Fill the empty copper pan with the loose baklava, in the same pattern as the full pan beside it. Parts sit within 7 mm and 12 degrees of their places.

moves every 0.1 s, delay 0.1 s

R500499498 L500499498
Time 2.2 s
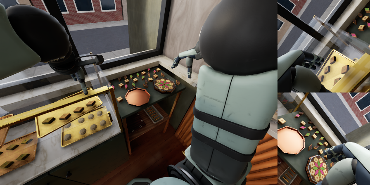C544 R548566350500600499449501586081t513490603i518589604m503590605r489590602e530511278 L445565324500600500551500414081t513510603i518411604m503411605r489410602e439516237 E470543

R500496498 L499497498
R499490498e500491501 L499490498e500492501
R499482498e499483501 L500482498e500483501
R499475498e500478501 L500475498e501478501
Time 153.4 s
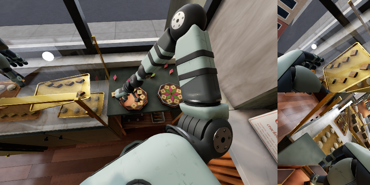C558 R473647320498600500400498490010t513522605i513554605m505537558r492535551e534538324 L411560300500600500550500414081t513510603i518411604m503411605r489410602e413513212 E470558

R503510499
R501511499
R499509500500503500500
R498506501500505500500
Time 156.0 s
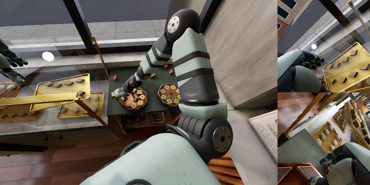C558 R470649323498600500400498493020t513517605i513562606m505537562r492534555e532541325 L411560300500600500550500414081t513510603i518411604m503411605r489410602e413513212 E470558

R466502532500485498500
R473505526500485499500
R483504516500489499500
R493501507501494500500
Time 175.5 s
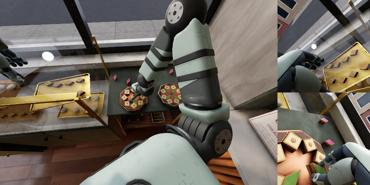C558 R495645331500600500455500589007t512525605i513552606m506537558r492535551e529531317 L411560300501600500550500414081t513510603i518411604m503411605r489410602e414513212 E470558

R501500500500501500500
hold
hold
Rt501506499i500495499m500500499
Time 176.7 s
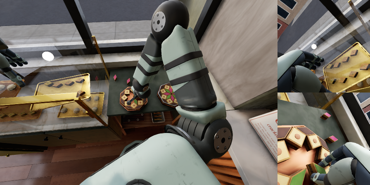C558 R495650331505600499458502591007t513525605i513552606m506537557r492535551e520535317 L411560300501600500550500414081t513510603i518411604m503411605r489410602e414513212 E470558

R504508501
R504504501
R503502500
R502501499t501503499i501497499
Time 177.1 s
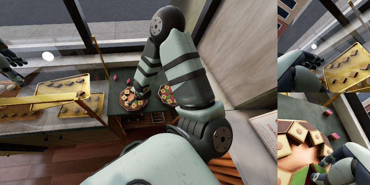C558 R496653332505600500458502591007t513525605i513552606m506537557r492535551e519538319 L411560300500600500550500414081t513510603i518411604m503411605r489410602e413513212 E470558

Rt499500500i500499500
Rt500499500i500501500
hold
Rt500499500i499501500
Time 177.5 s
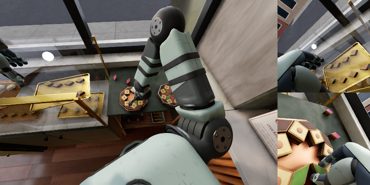C558 R496654332505600499458502591009t512524605i513553606m506537557r492535551e520538319 L411560300500600500550500414081t513510603i518411604m503411605r489410602e413513212 E470558

Rt500499500i499502500
Rt500495500i499505500
Ri500505499m500500502r500499502
Rt500498499i500503499m500499503r500499503
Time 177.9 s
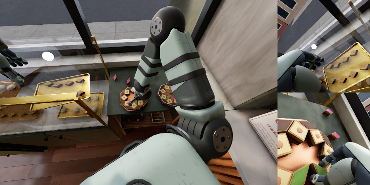C558 R496654332505600499458502591013t512521605i512557606m506537557r492535551e520538319 L411560300500600500550500414081t513510603i518411604m503411605r489410602e413513212 E470558

Rr500499503
Rm500500503r500500502
hold
Rr500500501
Rm499501501
hold
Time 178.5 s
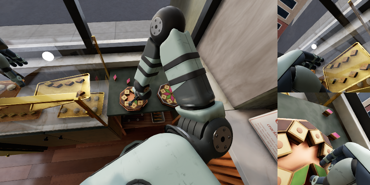C558 R496654332505600499458502591015t513520604i512559605m505537562r492534555e520538319 L411560300500600500550500414081t513510603i518411604m503411605r489410602e413513212 E470558

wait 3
R502500500i500499500
R502501500
hold
hold
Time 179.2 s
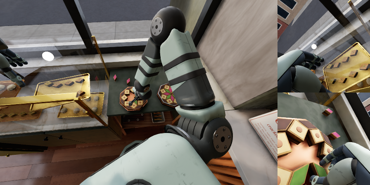C558 R497654332504600499458502591015t513520604i513558605m505537562r492534555e520538320 L411560300500600500550500414081t513510603i518411604m503411605r489410602e413513212 E470558

hold
R501492499
R501484500500499500500t500498500i500502500e514487497
R502481506500497500500t500496500i500504500e525485499
R503483514500495500500i500504500
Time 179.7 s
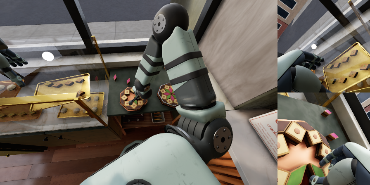C558 R497651332505600499458502591015t513520604i513559605m505537562r492534555e523536319 L411560300501600500550500414081t513510603i518411604m503411605r489410602e414513212 E470558

R504487525499490500500
R505491536499485501500
R507495544500482501500
R508498548500481501500
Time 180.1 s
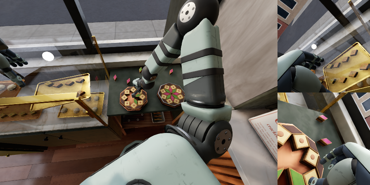C558 R498646342504600499446503584021t512517604i513562605m505537562r492534555e540533321 L411560300501600500550500414081t513510603i518411604m503411605r489410602e413513212 E470558

R506498549500481501500
R505499549500480500500
R505500549500480500500
R506501549500480501500
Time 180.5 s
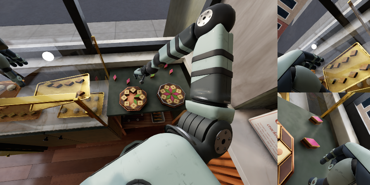C558 R499645363502600500425502566021t512516604i513563605m505537562r492534555e552539324 L411560300500600500550500414081t513510603i518411604m503411605r489410602e413513212 E470558

R506504548500481501500
R506506545500481501500
R504507538500481501500
R503506530500482501500
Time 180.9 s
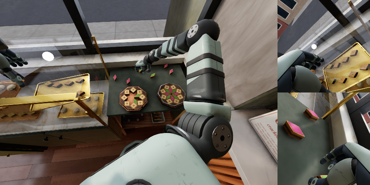C558 R501647383501600500409501542021t512516604i513563605m505537562r492534555e552551330 L411560300500600500550500414081t513510603i518411604m503411605r489410602e413513211 E470558

R503504519500485501500
R502502511500489501500
R501501504501494500500
hold
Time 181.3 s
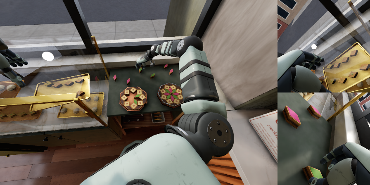C558 R503650393500600500402500520021t512516604i513563605m505537562r492534555e549565333 L411560300500600500550500414081t513510603i518411604m503411605r489410602e413513211 E470558

R499498499
hold
hold
hold
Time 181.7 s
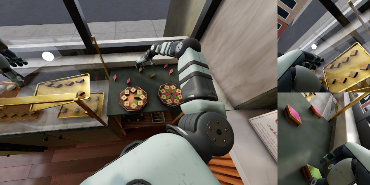C558 R502650394500600500402500518021t512516604i513563605m505537562r492534555e549566333 L411560300500600500550500414081t513510603i518411604m503411605r489410602e413513211 E470558

hold
hold
R500498497
hold
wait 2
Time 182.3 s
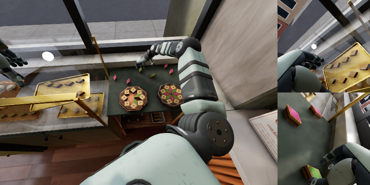C558 R502650393500600501402500518021t512516604i513563605m505537562r492534555e549565333 L411560300500600500550500414081t513510603i518411604m503411605r489410602e413513211 E470558

R499508499
R499515500500499500500t500502500i500498500
R499513499t500505500i500495500
R500506499t500505500i500495500
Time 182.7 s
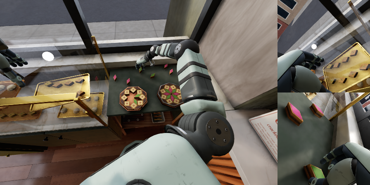C558 R502653394500600500402500518020t512517604i513562605m505537562r492534555e548568334 L411560300500600500550500414081t513510603i518411604m503411605r489410602e413513211 E470558

R500501499t500504500i500495500
Rt500504500i500495500
R500499498t500504500i500495500
Rt500504500i500495500
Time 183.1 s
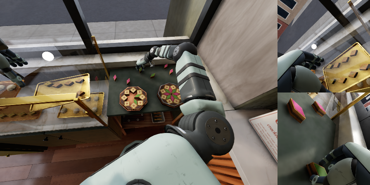C558 R502655394500600500402500517012t513522604i513557606m505537562r492534555e548570334 L411560300500600500550500414081t513510603i518411604m503411605r489410602e413513211 E470558

Rt500504500i500494500
R500498498t500499500i500497500
R500495498t500503499i500495498m500500499r500500499
R500490498t500504499m500500498r500500498
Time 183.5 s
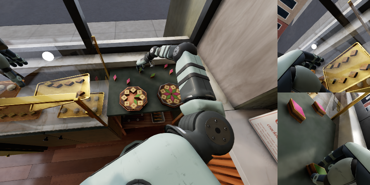C558 R502655394500600500402500517008t513524605i513553606m505537562r492534555e548570334 L411560300500600500550500414081t513510603i518411604m503411605r489410602e413513211 E470558

R499483496500499500500t501507499i501495499m500500497
R498479491500497500500r500500498
R496478483500493500500m500500498r500500498
R493481473500489500500t500505499m500500498
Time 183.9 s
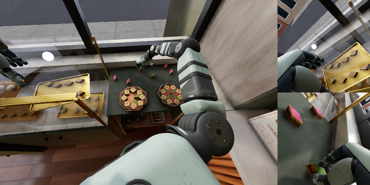C558 R502649392500600500401500516007t513525605i513552606m505537560r492534553e548565333 L411560300500600500550500414081t513510603i518411604m503411605r489410602e413513211 E470558

R491486462500488500500
R488490454500487500500r500501499
R487494448500487500500
R486496444500487500500e496475491
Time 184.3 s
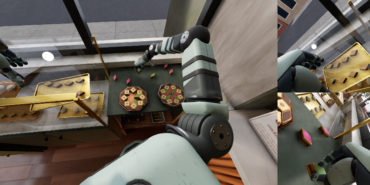C558 R498643378500600500400500500007t513525605i513552606m505537558r492534552e549552330 L411560300500600500550500414081t513510603i518411604m503411605r489410602e413513211 E470558

R486498444499487500500e495478491
R487499444499487499500e491482492
R487501446500487499500
R487503449500486500500
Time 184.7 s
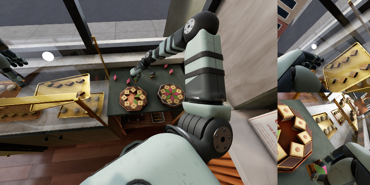C558 R493642356500600500402500481007t513525605i513552606m505537558r492535551e546542326 L411560300500600500550500414081t513510603i518411604m503411605r489410602e413513212 E470558

R489505456500486500500
R492506465500488500500
R495505477500490500500
R497504486499492500500
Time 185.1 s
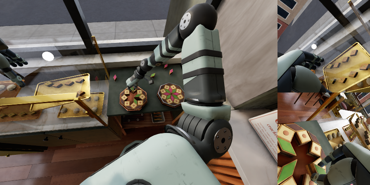C558 R489644338500600501407500463007t513525605i513552606m505537558r492535551e541538324 L411560300500600500550500414081t513510603i518411604m503411605r489410602e413513212 E470558

R499502493
hold
hold
hold
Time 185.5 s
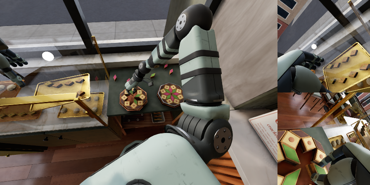C558 R488646334500600500410500456007t513525605i513552606m505537558r492535551e539539324 L411560300500600500550500414081t513510603i518411604m503411605r489410602e413513212 E470558

hold
hold
R501500500
hold
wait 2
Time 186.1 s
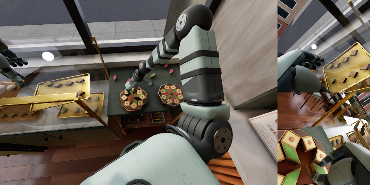C558 R488646334500600500410500456007t513525605i513552606m505537558r492535551e539539324 L411560300500600500550500414081t513510603i518411604m503411605r489410602e413513212 E470558

R500502499503500503500
R500506499506500505500
R501508498
R500509498502500501500
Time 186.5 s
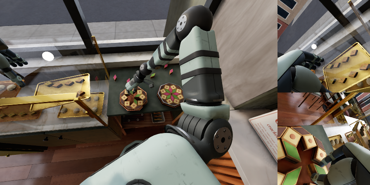C558 R488647334496600505410498457007t513525605i513552606m505537558r492535551e540539325 L411560300500600500550500414081t513510603i518411604m503411605r489410602e413513212 E470558

R500510499
R500510500
R500509501
R499506502
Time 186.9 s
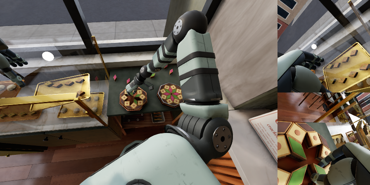C558 R488652334496600505410498456007t513525605i513552606m505537558r492535551e539543326 L411560300500600500550500414081t513510603i518411604m503411605r489410602e413513212 E470558

R500504501
R500501500t501504499i500496499
Rt500501500i500499500
Rt500499500i500501500
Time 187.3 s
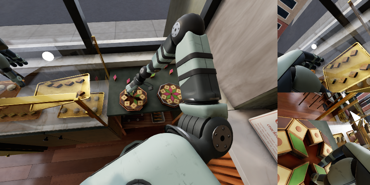C558 R487653335495600505410498456007t513525605i513552606m505537558r492535551e538544327 L411560300500600500550500414081t513510603i518411604m503411605r489410602e413513212 E470558

hold
Rt500499500i500501500
Rt500499500i500501500
Rt500497500i500503500
Rt500495500i500506500m500500501r500500501
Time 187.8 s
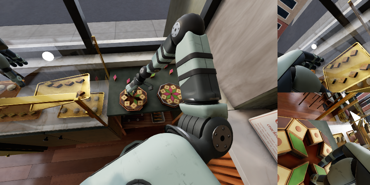C558 R487653335496600505410498457010t512523605i513554606m505537558r492535551e538544327 L411560300500600500550500414081t513510603i518411604m503411605r489410602e413513212 E470558

Rt500496500m500499503r500499503
Rt500499499i499503499
Rm500499503r500499503
Rt500501500m500500502
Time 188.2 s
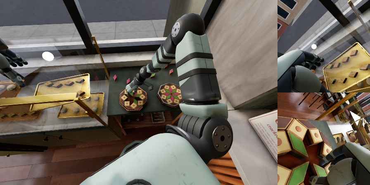C558 R487653335496600505410498456015t512520604i513559606m505536560r492534554e538544327 L411560300500600500550500414081t513510603i518411604m503411605r489410602e413513212 E470558

hold
hold
R500493499i500499500
R501486500500501500500t500498500i500502500
R504482503500503500500t500496500i500504500
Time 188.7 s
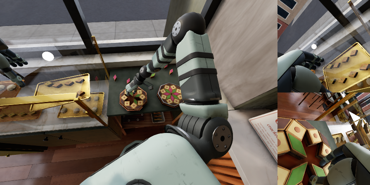C558 R487652335495600505410498457015t512520605i513559605m505536562r492533555e538544327 L411560300500600500550500414081t513510603i518411604m503411605r489410602e413513211 E470558

R509483507500505500500
R514486514500510500500
R519491519499515500500
R523495524499518500500
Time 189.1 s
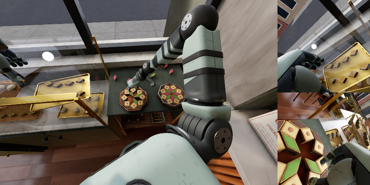C558 R492645340496600506406498467020t512516605i513563605m505536562r492533555e543539325 L411560300500600500550500414081t513510603i518411604m503411605r489410602e413513212 E470558

R525498527499519499500
R526499528499519499500
R526500527499519500500
R525499527499519500500
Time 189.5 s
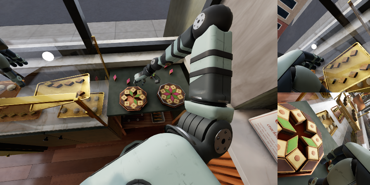C558 R502645351499600504400499494021t512516605i513563605m505536562r492533555e551539324 L411560300500600500550500414081t513510603i518411604m503411605r489410602e413513212 E470558

R525499527499519500500
R526499527499519500500
R526500527500519500500
R526500528500520500500
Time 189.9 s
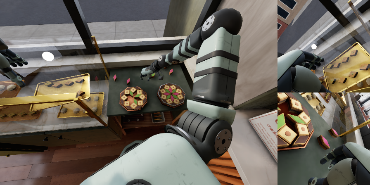C558 R512645363500600503402499521021t512516605i513563605m505536562r492533555e559541324 L411560300500600500550500414081t513510603i518411604m503411605r489410602e413513212 E470558

R526501527499520500500
R525504526499519500500
R523506525499519500500e510513503
R519507521499519500500
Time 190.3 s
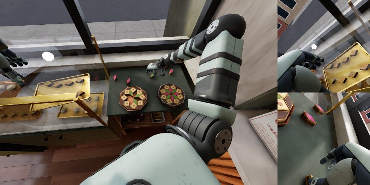C558 R523646375500600501412500548021t512516605i513563605m505536562r492533555e564544324 L411560300500600500550500414081t513510603i518411604m503411605r489410602e413513212 E470558

R515506516500518500500
R510505510500515500500
R506503505500511501500
R502501502500506500500
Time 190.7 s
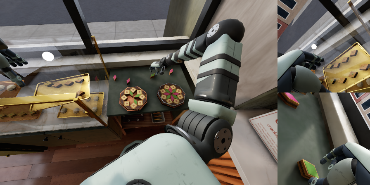C558 R529649382500600500426500567021t512516605i513563605m505536562r492533555e566547325 L411560300500600500550500414081t513510603i518411604m503411605r489410602e413513211 E470558

hold
hold
R500499498
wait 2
R500499498
R500499497
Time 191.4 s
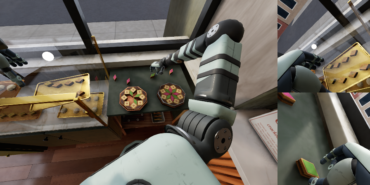C558 R529649382500600500428500570021t512516605i513563605m505536562r492533555e566547325 L411560300500600500550500414081t513510603i518411604m503411605r489410602e413513212 E470558

hold
hold
hold
R499507499
R499514499t500503500i500499500
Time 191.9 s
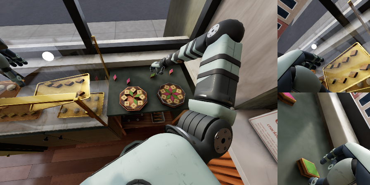C558 R529649382500600500428500570021t512516605i513563605m505536562r492533555e567547325 L411560300500600500550500414081t513510603i518411604m503411605r489410602e413513212 E470558

R499513499t500507500i500495500
R499507500
Rt500506500i500495500
Rt500505500i500495500
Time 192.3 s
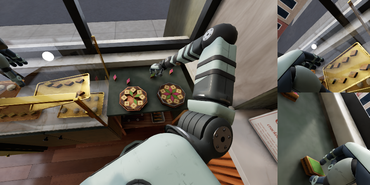C558 R529654382500600500428500570014t512521605i513559605m505536562r492533555e566551326 L411560300500600500550500414081t513510603i518411604m503411605r489410602e413513211 E470558

Rt500504500i500495500
Rt500505500i500495500
Rt500505500i500497500
R500495499t500504499i500496499
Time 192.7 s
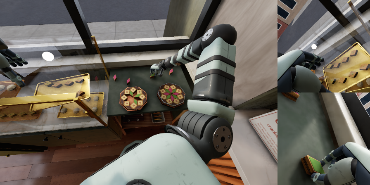C558 R529655382500600500428500570007t512526605i513555606m505536562r492533555e566551327 L411560300500600500550500414081t513510603i518411604m503411605r489410602e413513212 E470558

R500490498t501504498m500500498r500501498
R498483496t501506498i501493498m500500497r500500498
R495479493500501500500r500500498
R490478486500503500500t500506499m500500498r500500498
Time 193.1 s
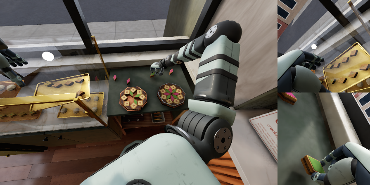C558 R528650382500600500428500570006t513527604i513554605m505536560r492534553e566548325 L411560300500600500550500414081t513510603i518411604m503411605r489410602e413513211 E470558

R485481479500505500500i501494499m500500498
R477486471500506500500
R471490464500506500500
R467494459501506500500
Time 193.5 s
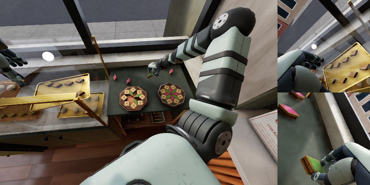C558 R521643372500600500434500575006t512527605i513554606m505537558r492534552e564539322 L411560300500600500550500414081t513510603i518411604m503411605r489410602e413513212 E470558

R466496456501506500500e480487497
R466498456500506500500
R466498456500506500500
R466499456500506500500
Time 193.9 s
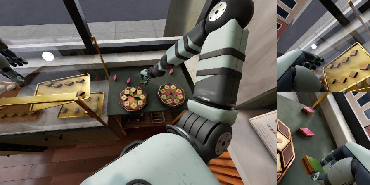C558 R507642355500600500441500581006t512527605i513554606m505537558r492534552e556533320 L411560300500600500550500414081t513510603i518411604m503411605r489410602e413513212 E470558

R465499456500506501500
R466501457500506501500
R468502460500506501500
R473504466500507500500
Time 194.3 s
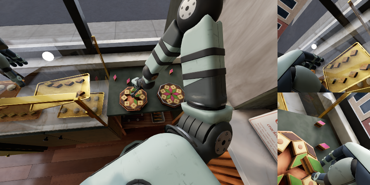C558 R494643337500600500448500586006t512527605i513554606m505537558r492534552e535529317 L411560300500600500550500414081t513510603i518411604m503411605r489410602e413513212 E470558

R479505473500507500500
R486505481500506501500
R493504489500504501500
R498502495
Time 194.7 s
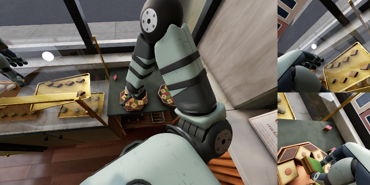C558 R486645327500600501456500590006t512527605i513554606m505537558r492534552e513529309 L411560300501600500550500414081t513510603i518411604m503411605r489410602e414513212 E470558

hold
R501500500
hold
hold
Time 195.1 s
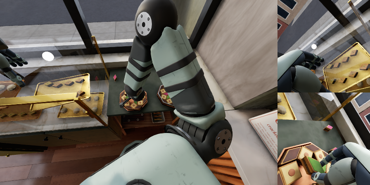C558 R485646326500600500457500590006t512527605i513554606m505537558r492534552e510530308 L411560300500600500550500414081t513510603i518411604m503411605r489410602e413513212 E470558

hold
R502500500
hold
R502500500
hold
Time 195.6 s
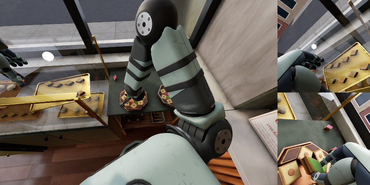C558 R486646326500600500457500590006t512527605i513554606m505537558r492534552e510530308 L411560300500600500550500414081t513510603i518411604m503411605r489410602e413513212 E470558

hold
hold
R502503499498502502500
R504507499497504504500
R504510500498503504500
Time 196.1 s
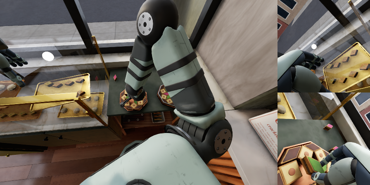C558 R486647326498600499459501591006t512527605i513554606m505537558r492534552e511531309 L411560300501600500550500414081t513510603i518411604m503411605r489410602e413513212 E470558

R502510500
R501510499
R500511498
R499509499
